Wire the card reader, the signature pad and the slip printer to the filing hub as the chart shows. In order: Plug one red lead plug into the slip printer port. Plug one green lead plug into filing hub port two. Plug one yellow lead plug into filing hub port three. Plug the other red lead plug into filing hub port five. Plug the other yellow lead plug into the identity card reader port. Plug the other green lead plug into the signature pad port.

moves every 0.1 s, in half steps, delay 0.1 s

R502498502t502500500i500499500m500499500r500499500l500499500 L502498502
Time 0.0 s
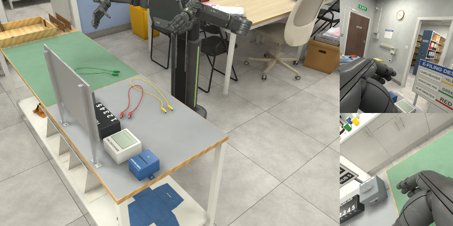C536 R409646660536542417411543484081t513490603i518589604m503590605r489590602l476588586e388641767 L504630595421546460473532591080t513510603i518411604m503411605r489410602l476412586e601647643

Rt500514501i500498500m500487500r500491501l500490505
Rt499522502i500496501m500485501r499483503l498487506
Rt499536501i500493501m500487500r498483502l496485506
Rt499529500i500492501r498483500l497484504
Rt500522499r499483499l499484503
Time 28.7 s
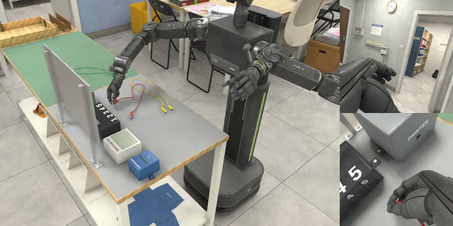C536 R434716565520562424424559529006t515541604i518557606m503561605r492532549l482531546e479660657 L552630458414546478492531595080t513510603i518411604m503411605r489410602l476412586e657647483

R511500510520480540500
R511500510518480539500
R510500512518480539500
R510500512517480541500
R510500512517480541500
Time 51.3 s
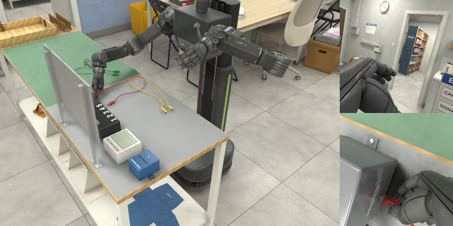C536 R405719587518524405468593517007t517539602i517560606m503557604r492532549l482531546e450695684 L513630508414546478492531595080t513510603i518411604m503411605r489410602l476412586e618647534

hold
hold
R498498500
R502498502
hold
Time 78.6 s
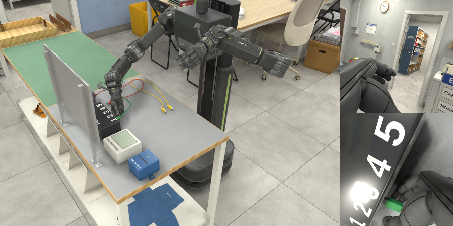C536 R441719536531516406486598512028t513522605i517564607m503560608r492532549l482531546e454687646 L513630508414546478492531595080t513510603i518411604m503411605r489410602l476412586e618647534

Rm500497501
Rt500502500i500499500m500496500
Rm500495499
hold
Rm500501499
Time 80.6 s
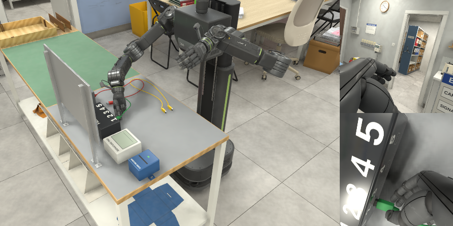C536 R443719539525522406487597520013t513533604i517557606m503560608r492532549l482531546e453687649 L513630508414546478492531595080t513510603i518411604m503411605r489410602l476412586e618647534

Rt502511495i501494499m501486496
Rt503515492i500490498m500488497
Rt504521488m500488497
Rt504523487i500492498
Rt504522487m501487496
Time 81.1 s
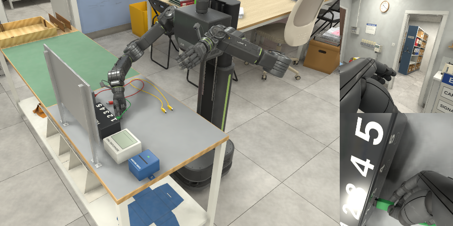C536 R443720539525523406487597520002t514539602i518555606m503553607r492532549l482531546e453687649 L513630508414546478492531595080t513510603i518411604m503411605r489410602l476412586e618647534

Rt503521487
Ri499491497m501487494
hold
hold
R502496498
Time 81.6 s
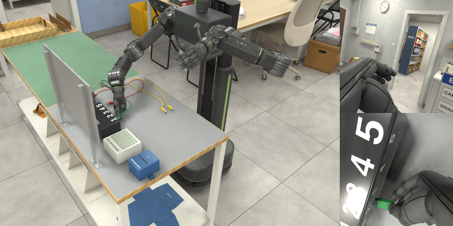C536 R443720539525523406487597520001t515541601i519556606m502552607r492532549l482531546e453687649 L513630508414546478492531595080t513510603i518411604m503411605r489410602l476412586e618647534

R505494493
R505494493
hold
hold
hold
R503494494
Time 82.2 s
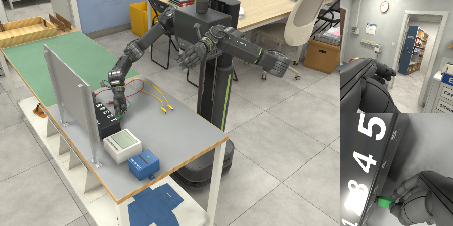C536 R443719538525523406487597520000t515542600i519558606m502552607r492532549l482531546e453687648 L512630508414546478492531595080t513510603i518411604m503411605r489410602l476412586e618647534

R506492491
R502492488
R496496487
R490496486
R486498486
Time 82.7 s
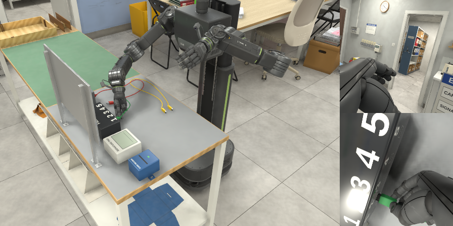C536 R444718537525523406487597520000t515544599i518559606m502552607r492532549l482531546e453686646 L513630508414546477492531595080t513510603i518411604m503411605r489410602l476412586e618647534

R484498485
R482498485t506515490
R484496487498500500500t507515491
Rt507515491
R489498490t508514491
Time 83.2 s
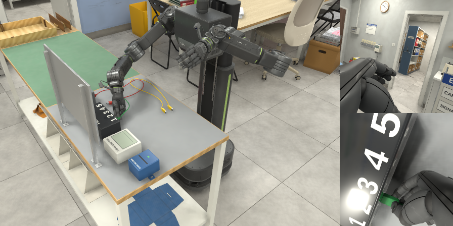C536 R442718535526523406488597521000t513545598i518560606m501553607r492532549l482531546e454685644 L513630508414546477492531595080t513510603i518411604m503411605r489410602l476412586e618647534

R491500490t509514491
Rt510514491
R489502494
R487502496
R487500496
hold
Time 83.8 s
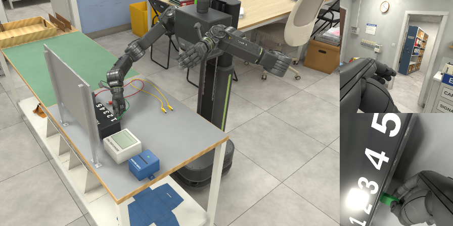C536 R442718535526523406488597521000t515545598i518559606m501552607r492532549l482531546e454685643 L513630508414546477492532595080t513510603i518411604m503411605r489410602l476412586e618647534

R489500494
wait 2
R492500497
R498500500
R501500504e494498509
R505498507
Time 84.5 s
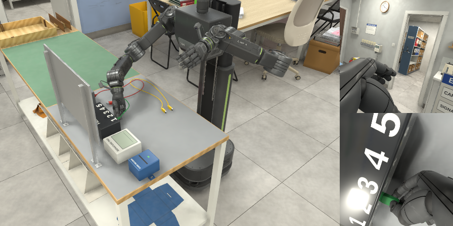C536 R442718535526523406488597520000t516545599i518559606m501552607r492532549l482531546e454685644 L513630508414546477492532595080t513510603i518411604m503411605r489410602l476412586e618647534

hold
hold
Rt501515490
Rt500516490
Rt499516490
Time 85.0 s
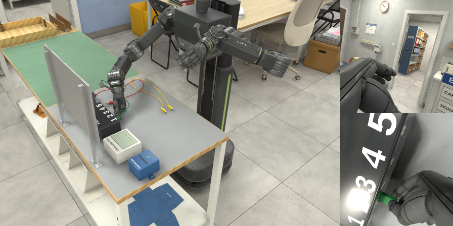C536 R443718536525523406487597520000t518544599i519559606m502551607r492532549l482531546e453685645 L512631508414546478492531595080t513510603i518411604m503411605r489410602l476412586e618647534

Rt499516490
Rt490494502i501513500m500510500
Rt488490504i500516500
Rt488485505i500517500m501508499
Rt497489504i500510499m501510499
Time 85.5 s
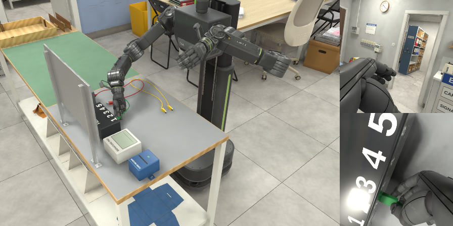C536 R443718536525523406488597520009t510541600i519568607m502558607r492532549l482531546e453685645 L512631508414546478492531595080t513510603i518411604m503411605r489410602l476412586e618647534

R502498502t505497501i499501499m500511499
Rt507502500i499497499m500512499
Rt506502500
Ri499498500m501507500
Rt501501501m501508500
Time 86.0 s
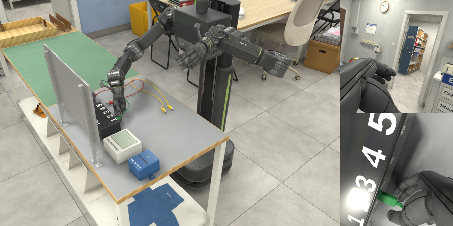C536 R443718536526522406488597520027t511533604i518574606m503571605r492532549l482531546e453685645 L513630508414546478492531595080t513510603i518411604m503411605r489410602l476412586e618647534

Rm501509499
Rm501509499
hold
Rm500507499
Rm499506499
R497504508m499505499
R491502519m498504499
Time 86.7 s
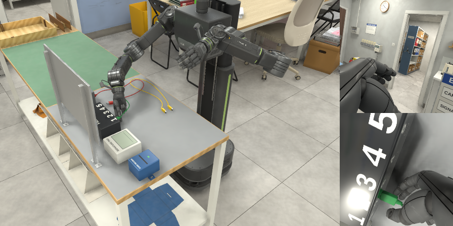C536 R443717536526522406488597520027t513534605i518573606m503574605r492532549l482531546e453685645 L513630508414546478492531595080t513510603i518411604m503411605r489410602l476412586e618647534

R487500532m498504500
R489484545m499503500
R494464550
R502444549m502500501
R509436544t500499500m502498501
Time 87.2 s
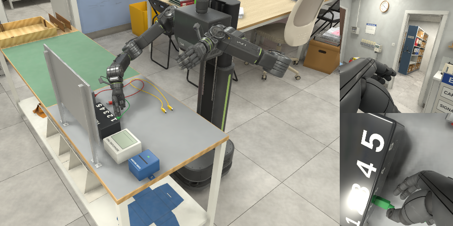C536 R441714542525523406488597520028t513534605i518573606m502576605r492532549l482531546e450686651 L512631508414546478492531595080t513510603i518411604m503411605r489410602l476412586e618647534

R510440536m501497500
R510454528
R505472517
hold
R501494504
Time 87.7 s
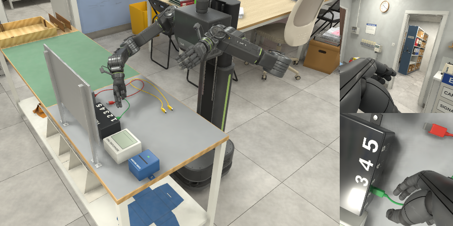C536 R443705548525523406487597520028t512533605i518573606m503573605r492532549l482531546e447684658 L512630508414546478492531595080t513510603i518411604m503411605r489410602l476412586e618647534

hold
hold
R500496510501496506500
R499496516502492512500
R500494526504486523500
R501494533505480529500
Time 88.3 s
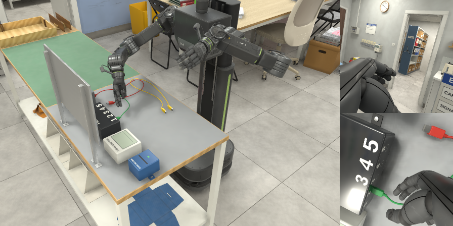C536 R443704549526524407485597520028t512533605i518573606m503573605r492532549l482531546e446684659 L512631508414546478492531595080t513510603i518411604m503411605r489410602l476412586e618647534

R500492538507476534500e479478527
R499492540508474538500
R501492543508474538500
R501492543508474538500
R501492543508474538500
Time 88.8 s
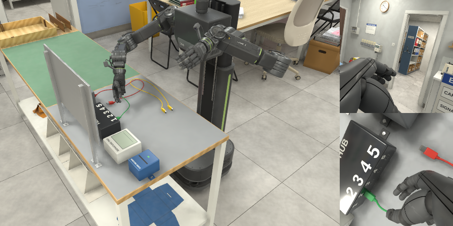C536 R443703557534535413459589520028t512533605i518573606m503573605r492532549l482531546e442680664 L512630508414546478492531595080t513510603i518411604m503411605r489410602l476412586e618648534

R501492543508474538500
R501492541508474538500
R501492543508474540500
R501494543508474540500
R503492541508474538500
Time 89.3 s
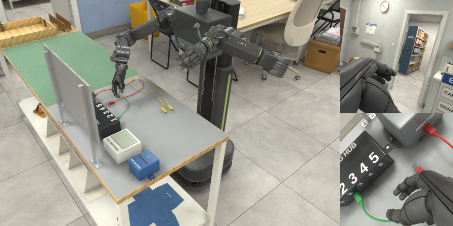C536 R443703566537550422432572514028t512533605i518573606m503573605r492532549l482531546e439676671 L512630508414546478492531595080t513510603i518411604m503411605r489410602l476412586e618648534

R501492541508474538500
R501492541508474538500e485464532
R501494543508474538500e485458532
R503494543508474538500e486460534
R503494543508474538500
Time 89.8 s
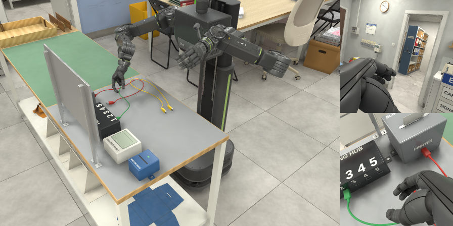C536 R443702574535564432413550503028t512533605i518573606m503573605r492532549l482531546e437671678 L512630508414546478492531595080t513510603i518411604m503411605r489410602l476412586e618648534

R503492543508474538500
R503492541508474538500
R503494541508474538500
R503494541508474540500
R503494543508474540500
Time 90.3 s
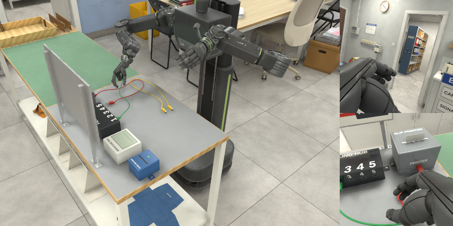C536 R444701583527577442404524488028t512533605i518573606m503573605r492532549l482531546e435666685 L512630508414546478492531595080t513510603i518411604m503411605r489410602l476412586e618648534

R503494543508476540500
R505494543508476538500
R505494541508474538500
R505494541508474538500
R504496539508476536500
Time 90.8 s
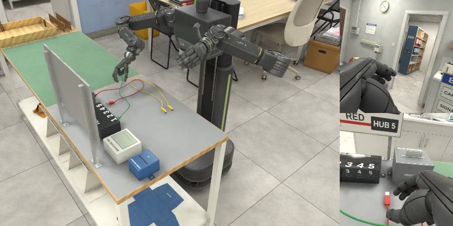C536 R444700592513585450405497470028t512533605i518573606m503573605r492532549l482531546e436664693 L512630508414546478492531595080t513510603i518411604m503411605r489410602l476412586e618647534

R504496537507478534500e504484535
R505496531506482527500
R504496525505486521500
R502498514504490513500
R501500508
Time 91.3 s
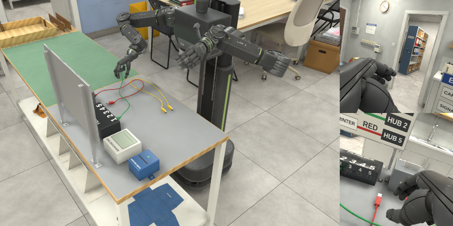C536 R444699599500589455413478456028t512533605i518573606m503573605r492532549l482531546e437661700 L512630508414546478492531595080t513510603i518411604m503411605r489410602l476412586e618647534

R501498504500498502500
R502498502
hold
hold
B499503500
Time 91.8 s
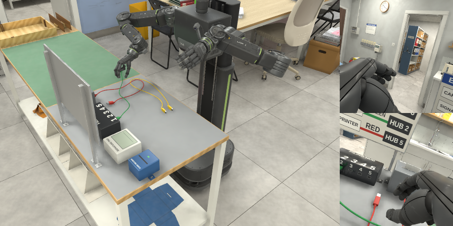C536 R444699600499589455415476454028t512533605i518573606m503573605r492532549l482531546e437661701 L512630508414546478492531595080t513510603i518411604m503411605r489410602l476412586e618647534

B496511500
B493523500
B489535499
B486546499
B483554499
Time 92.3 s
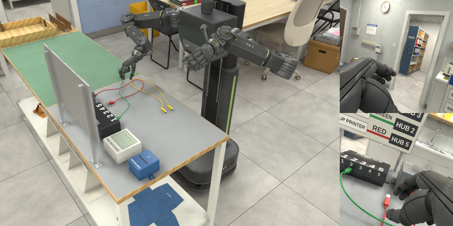C536 R453700594499589455414476454028t512533605i518573606m503573605r492532549l482531546e444661696 L521630502414546478492532595080t513510603i518411604m503411605r489410602l476412586e625648529

B481559499
B480561499
B480562499
B481559499
B483554499
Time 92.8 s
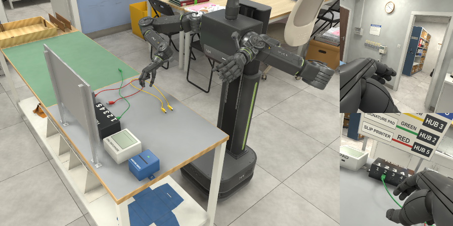C536 R481699575499589455414476454028t512533605i518573606m503573605r492532549l482531546e472661678 L549630483414546478493531595080t513510603i518411604m503411605r489410602l476412586e652647510

B485547500
B488538500
B492526499
B496513499
hold
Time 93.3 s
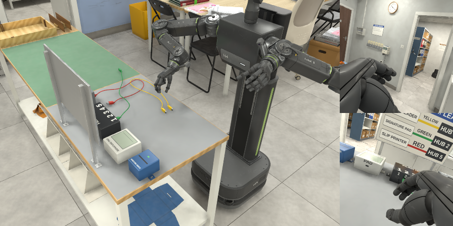C536 R499699563498590456414476455028t512533605i518573606m503573605r492532549l482531546e491661665 L567631470414546478493531595080t513510603i518411604m503411605r489410602l476412586e671647496

hold
hold
hold
R504498499
R502506500503496494500
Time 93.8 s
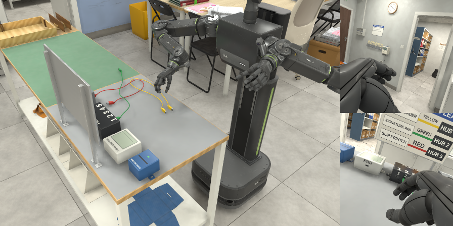C536 R498699563499589455414476455028t512533605i518573606m503573605r492532549l482531546e492661664 L566630471414546478493531595080t513510603i518411604m503411605r489410602l476412586e672647496

R498516502508494489500 L499498504
R498534500511490482500
R500552498513488480500
R504564499505496493500
R506564501494504509500
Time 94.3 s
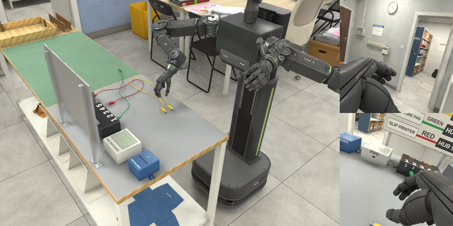C536 R499706563510592461415487449028t512533605i518573606m503573605r492532549l482531546e492661664 L566630471414546478493531595080t513510603i518411604m503411605r489410602l476412586e672647496

R508550503489510518500
R506532503489510518500
R506516503
R504506501
hold
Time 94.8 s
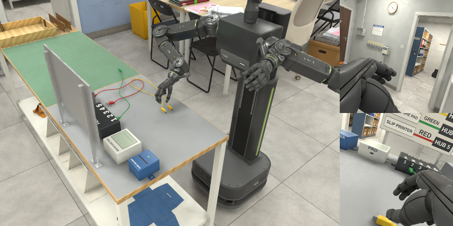C536 R499714562499590456414477454028t512533605i518573606m503573605r492532549l482531546e494669663 L566630471414546478493531595080t513510603i518411604m503411605r489410602l476412586e672647496

hold
hold
R500516502
R500534502e503510496
R500552502e505518495
R500556502e507524493
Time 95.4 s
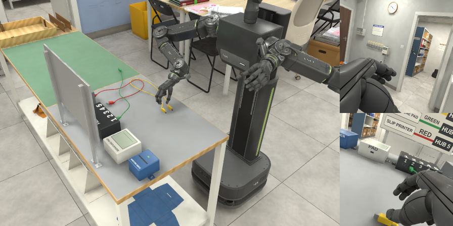C536 R499717562499590456414476454028t512533605i518573606m503573605r492532549l482531546e494670663 L566630471414546478493531595080t513510603i518411604m503411605r489410602l476412586e672647496

R500552502e507524495
R502542502e505518495
R502526502
R502512502
Rt500498500
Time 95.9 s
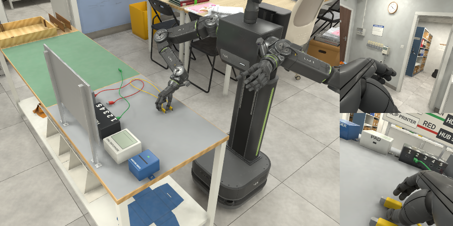C536 R499726562499590456414476454026t513534604i518573606m503573605r492532549l482531546e495674662 L566630471414546478493531595080t513510603i518411604m503411605r489410602l476412586e672647496

Rt499497500
Rt499497500
Rt499498499
Rt498499499
Rt499495501i500492500m500493500
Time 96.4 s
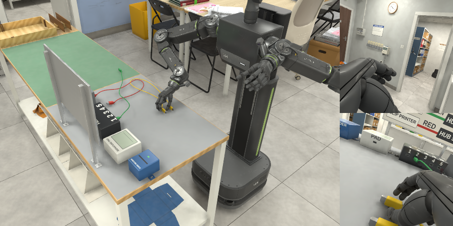C536 R499727562499590456414476454026t514535603i518573606m503573605r492532549l482531546e495674662 L566630471414546478493531595080t513510603i518411604m503411605r489410602l476412586e672647496

Rt499492502i501487500m500489500
Rt502509498i501488500m500489500
Rt502512497i500489500m500489500
Rt502511497i499490500m500492500
Ri499491499m500489499
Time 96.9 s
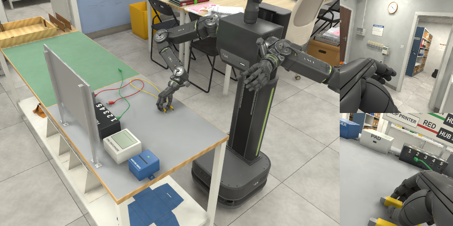C536 R499727562498590456414476454008t515540601i518560606m503562605r492532549l482531546e495674662 L566630471414546478493531595080t513510603i518411604m503411605r489410602l476412586e672647496

Rt501505498i499486497m500489499
Rt501507497m500489498
Ri499489497
Rt501510496m500492499
Rm500493499
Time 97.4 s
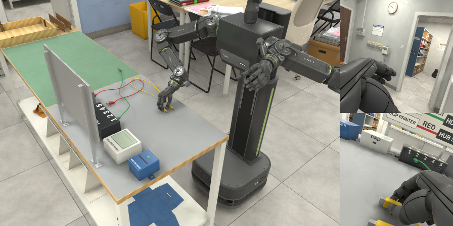C536 R499726562498590456415475454004t515540602i518556607m503558606r492532549l482531546e495674662 L566630471414546478493531595080t513510603i518411604m503411605r489410602l476412586e672647496

hold
hold
R500482502499502496500
R495460503499504492500
R485442506497510483500
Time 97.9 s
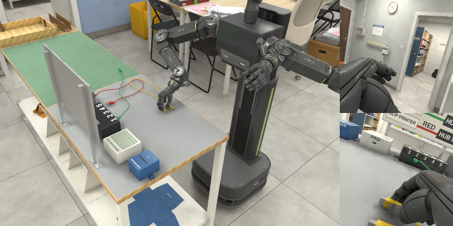C536 R499726562498590456414476454004t515540602i517557606m503557607r492532549l482531546e495674662 L566630471414546478493531595080t513510603i518411604m503411605r489410602l476412586e672647496

R476436510494516473500m500494499
R467448513491522466500t500511495m500493498
R463460514490524462500t499511495m500492498
R461470516490526460500
R461474516491526458500t498511495m501492498
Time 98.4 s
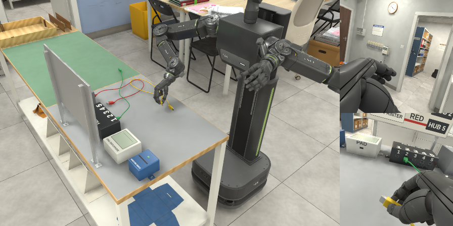C536 R494715564509587452407491465003t516540603i517556606m502555607r492532549l482531546e494668666 L566630471414546478493531595080t513510603i518411604m503411605r489410602l476412586e672647496

R461476516493526458500
R463478516492526460500
R463478516492526460500e499474516
R463482516490526460500
R463484514490526460500
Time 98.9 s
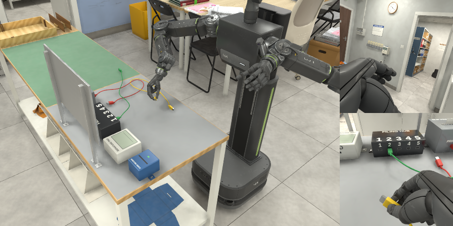C536 R487711566525579444403518483003t515540603i517556606m503554607r492532549l482531546e495663670 L566630471414546478493531595080t513510603i518411604m503411605r489410602l476412586e672647496

R463486514490526460500
R463488514490526460500
R463490516491526458500
R463492516493526458500
R463494516492524460500
